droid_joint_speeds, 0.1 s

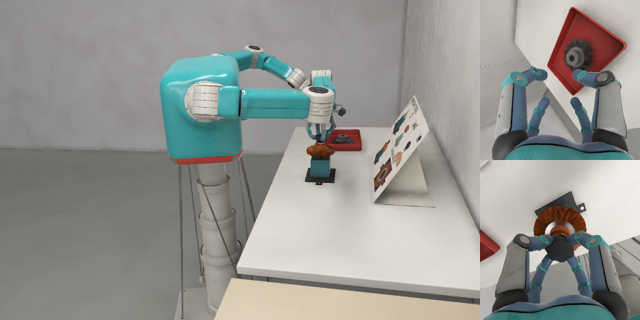R joints 83 15 -69 83 -98 92 79, 417 37 166, -1 1 -100, -100 -6 1, 34, tips 0 -24 122, 24 0 122, 0 24 122, -24 0 122. L joints 58 78 -69 122 -142 66 -45, 510 362 166, 65 13 -75, -29 -86 -41, 54, tips 0 34 123, 33 0 123, 0 -34 123, -34 0 123. Torso joints 479. Base. Camera 145 -1443 709, -2 92 -38, 100 -1 -8

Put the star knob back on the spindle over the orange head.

[-0.15, -0.04, 0.17, 0.02, -0.18, 0.13, 1.97, 0.85, 0.000, 0.000, 0.000, 0.000, 0.000, 0.000, 0.000, 0.000, 0.000, 0.000, 0.000, 0.000, 0.00, 0.00, 0.00, 0.00, 0.00, 0.00, 0.00, 0.57, 0.000, 0.000, 0.000, 0.000, 0.000, 0.000, 0.000, 0.000, 0.000, 0.000, 0.000, 0.000, -0.001, 0.000, 0.000, 0.00]
